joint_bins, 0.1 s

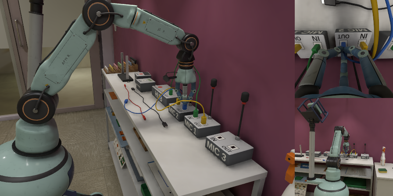R joints 3 21 81 3 64 -64, 537 -13 91, 6 4 -100, 49 87 6, 2, tips 0 -9 147, 6 4 146, -8 5 147. Torso joints 156. Base. Camera 113 -781 424, 29 89 -35, 95 -31 0

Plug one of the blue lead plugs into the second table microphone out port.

128 130 128 128 126 128 36 128 129 127 126 128 127 129 128 127 128 128 128 128
